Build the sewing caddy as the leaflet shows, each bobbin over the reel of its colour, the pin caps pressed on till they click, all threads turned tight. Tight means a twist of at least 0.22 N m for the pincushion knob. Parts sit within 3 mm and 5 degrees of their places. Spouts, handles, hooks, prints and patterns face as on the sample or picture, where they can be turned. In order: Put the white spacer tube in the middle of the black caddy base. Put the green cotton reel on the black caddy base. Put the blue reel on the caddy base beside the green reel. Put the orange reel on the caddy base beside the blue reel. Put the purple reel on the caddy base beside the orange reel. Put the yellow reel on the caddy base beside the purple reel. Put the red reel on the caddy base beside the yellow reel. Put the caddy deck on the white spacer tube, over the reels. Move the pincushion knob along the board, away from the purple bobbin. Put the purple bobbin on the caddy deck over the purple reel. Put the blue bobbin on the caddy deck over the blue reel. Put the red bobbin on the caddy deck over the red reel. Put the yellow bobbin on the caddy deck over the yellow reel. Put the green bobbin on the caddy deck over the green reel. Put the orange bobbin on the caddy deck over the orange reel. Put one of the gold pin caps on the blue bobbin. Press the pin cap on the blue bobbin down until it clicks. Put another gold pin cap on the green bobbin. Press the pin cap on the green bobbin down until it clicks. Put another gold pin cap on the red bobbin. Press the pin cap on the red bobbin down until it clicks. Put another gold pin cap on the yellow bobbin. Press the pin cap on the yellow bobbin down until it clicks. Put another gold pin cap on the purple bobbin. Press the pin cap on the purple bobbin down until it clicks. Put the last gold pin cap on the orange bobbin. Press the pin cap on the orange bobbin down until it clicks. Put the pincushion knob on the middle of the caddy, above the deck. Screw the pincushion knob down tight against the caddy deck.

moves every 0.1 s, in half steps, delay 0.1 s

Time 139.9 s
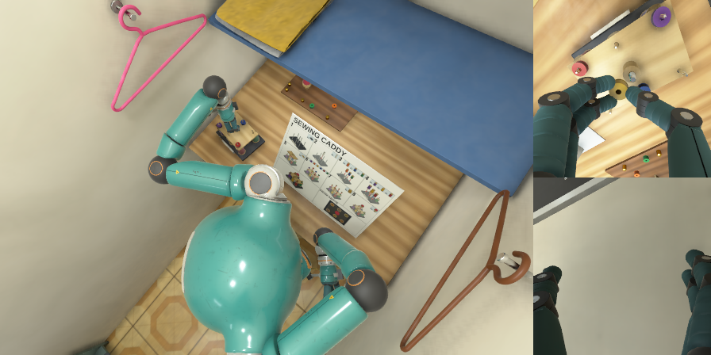C571 R522739210505501400535594503126t500425646i512574647m488574647e536674234 L435729376500600500487500599009t500512645i512485646m488487646e395688316

L481536496500504500500
L497528500
hold
hold
hold
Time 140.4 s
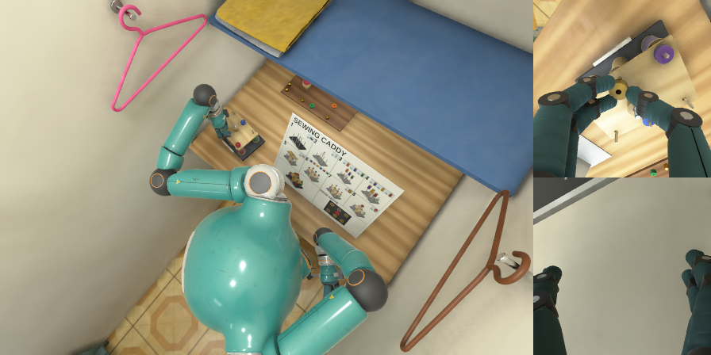C571 R522739210505501400535594503126t500425646i512574647m488574647e536674234 L428734374500600500491500600009t500512645i512485646m488487646e394693310

L502502501499500502500
L503506502494500501500
L503510502494500501500
L502510501
L500510500
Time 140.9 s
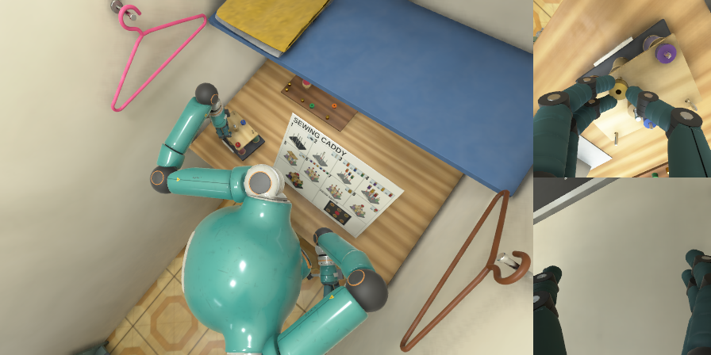C571 R522739210505501400535594503126t500425646i512574647m488574647e536674234 L428736375499600497491503600009t500512645i512485646m488487646e394693312

L500512500
L500512500
L500512500
L500510500
L500510500
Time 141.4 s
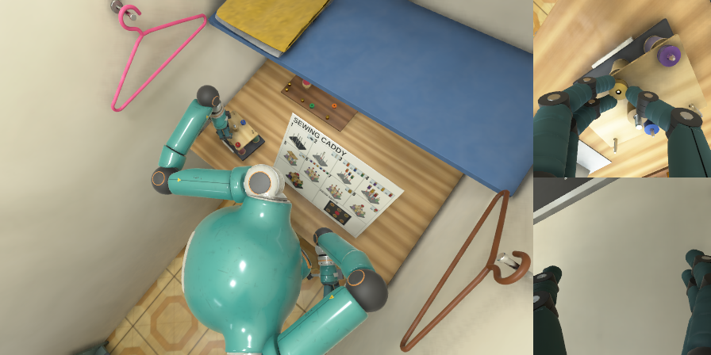C571 R522739210505501400535594503126t500425646i512574647m488574647e536674234 L428739375499600497491503600009t500512645i512485646m488487646e394695312

L500512500
L500512500t500491497i500509497
L500508500
hold
hold
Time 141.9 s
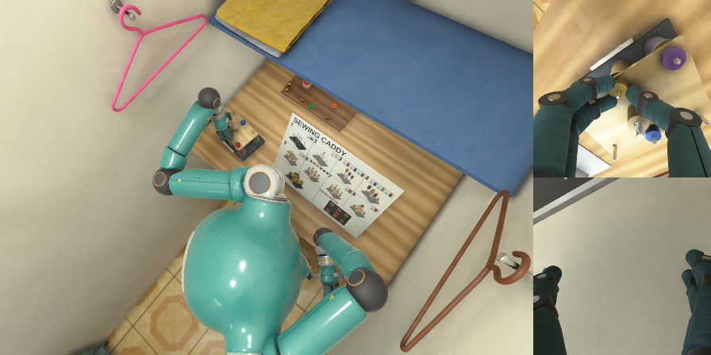C571 R522739210505501400535594503126t500425646i512574647m488574647e536674234 L428741375499600497491503600009t500513645i512485646m488487646e395697311

hold
Lt500495498i500504498m500504498
L500498500t500500499i500501500m500501500
L500496500t500502500i500498500m500498500
Lt500502500i500497500m500497500
L500496500t500503500i500496500m500496500
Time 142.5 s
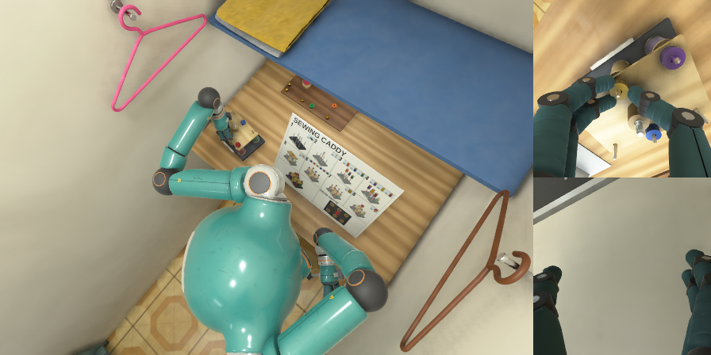C571 R522739210505501400535594503126t500425646i512574647m488574647e536674234 L428741374499600497491503600013t500515645i512484646m488486646e395696311

L500492500t500509500i500492500m500492500
L499468502t500510500i500491500m500490500
L503446502t500508500i500495500
L529448511500510500500m500496500e504472537
L559464524500522500500
